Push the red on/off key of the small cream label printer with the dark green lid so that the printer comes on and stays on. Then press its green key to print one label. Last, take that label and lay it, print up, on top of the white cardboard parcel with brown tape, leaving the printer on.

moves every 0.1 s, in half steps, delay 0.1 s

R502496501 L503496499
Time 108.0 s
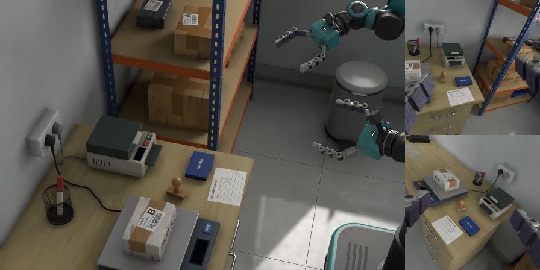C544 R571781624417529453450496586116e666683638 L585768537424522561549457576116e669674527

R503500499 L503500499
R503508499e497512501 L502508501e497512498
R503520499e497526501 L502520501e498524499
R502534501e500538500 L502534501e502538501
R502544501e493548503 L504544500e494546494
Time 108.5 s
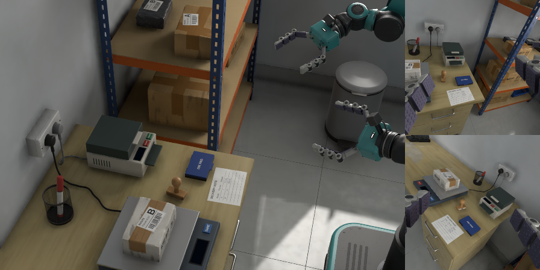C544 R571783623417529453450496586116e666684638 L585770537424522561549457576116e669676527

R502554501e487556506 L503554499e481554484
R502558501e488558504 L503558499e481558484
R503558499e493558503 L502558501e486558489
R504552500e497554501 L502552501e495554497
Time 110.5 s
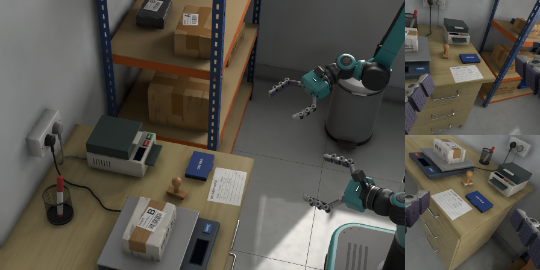C544 R571829623417529453450496586116e666732638 L585816537424522561549457576116e668723527

L502498501
hold
hold
hold
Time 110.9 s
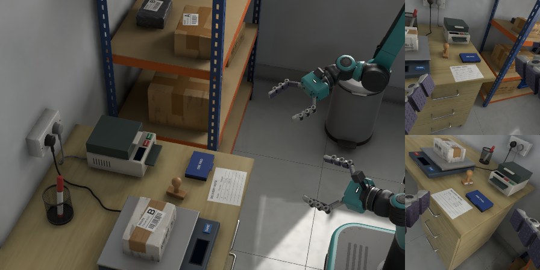C544 R571831624417529453450496586116e666733638 L585818537424522561549457576116e670724528

L493500508496502502496
L478502517491504504485
L454506533480508507500
L434508549472510509475
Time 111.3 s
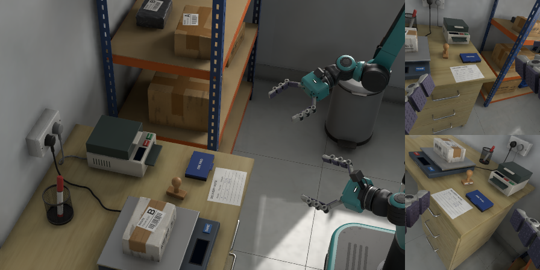C544 R571831624417529453450496586116e666733638 L584818537424522561549458576116e669724528

L419508561463512511500
L412510566461514511486
L409510567460514513500
L406510567460514513486
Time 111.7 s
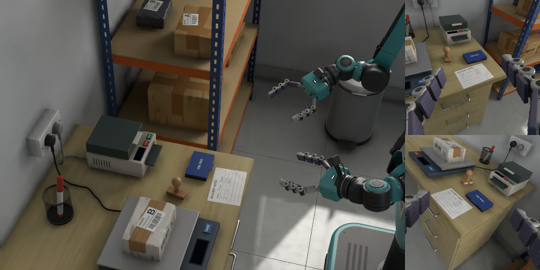C544 R571831624417529453450496586116e666733638 L572820546427530562556475579086e667724532

L405510569460514513500
L405510569460516513485
L405510569460516513500
L406510567458516512486
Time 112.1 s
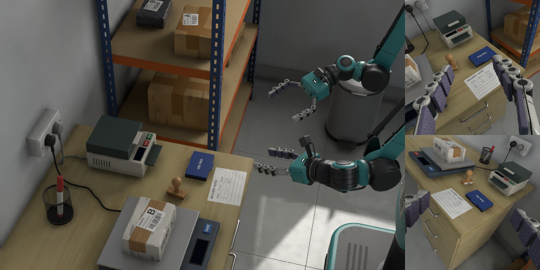C544 R571831624417529453450496587116e666733638 L552823560430541559565502576054e662725534

L406510567460514513500
L406510567460514513487
L403510568460514513500
L403512568459516515488
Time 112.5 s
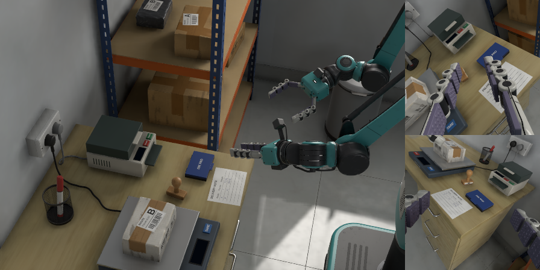C544 R571831624417529453450496587116e666733638 L535825572433550554571525566030e653728538

L403512568459516515500
L404512566460516513490
L404514566458514512500
L404514566458514512497
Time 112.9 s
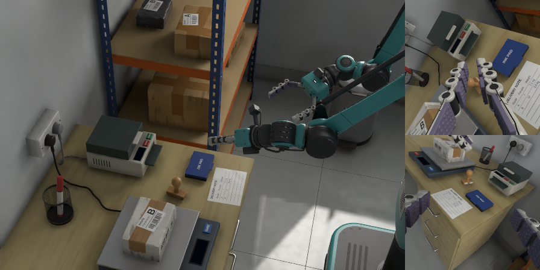C544 R571831624417529453450496587116e666733638 L518828584433558547574546549010e642732543

L404516566460514513500
L404518566460514513495
L404520566460514513500
L404522566459516515500
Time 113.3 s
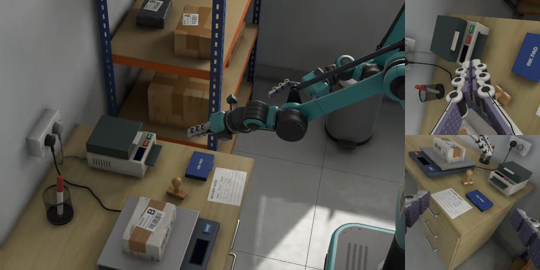C544 R571831624417529453450496587116e666732638 L500832596433564537574561529000e631740550

L404524566459516515500
L404526566460516513500
L405526565460514513500
L410524560462512512500
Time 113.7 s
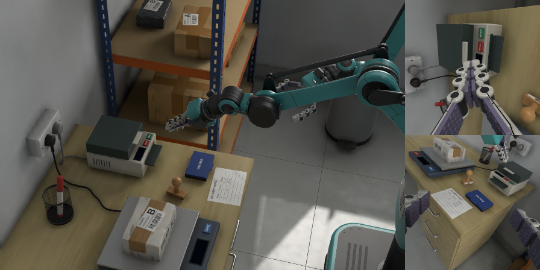C544 R571831624417529453450496587116e666732638 L483837608431567528571571505000e618753559

L429518548469510512500
L451512531479508508500
L476504516
L491500504
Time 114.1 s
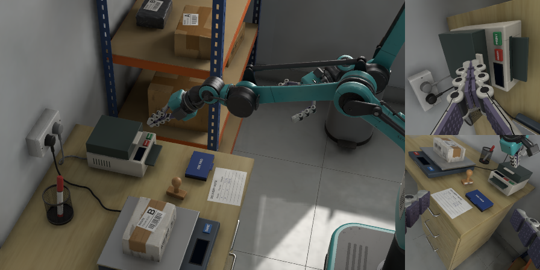C544 R571831624417529453450496586116e666732638 L469841618429567519566574485000e610768567

L498498499499500502500
hold
hold
hold
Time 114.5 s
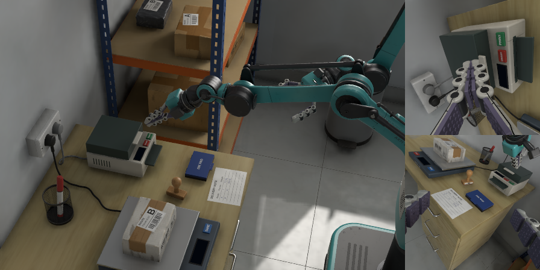C544 R571831624417529453450496586116e666732638 L468841618428567518565574483000e609770568

hold
L502494497
L502492497
hold
hold
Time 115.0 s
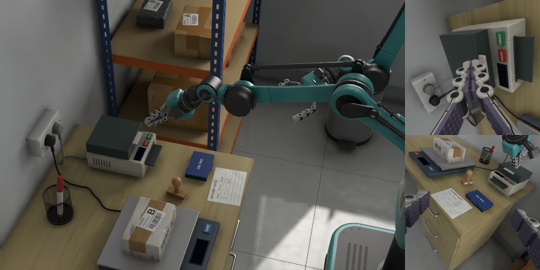C544 R571831624417529453450496586116e666732638 L468841618428567518565574483000e609770567

hold
L502518492
L502542485
L498566480
L494574483
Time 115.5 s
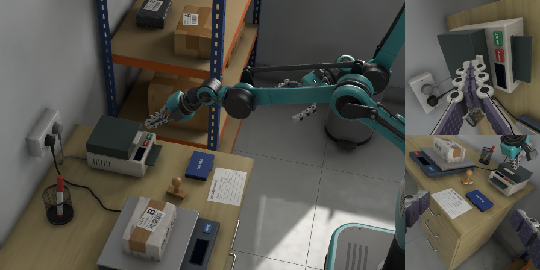C544 R571831624417529453450496586116e666732638 L468844617428567518565574484000e608771567

L487566490
L485548498
L487526502
hold
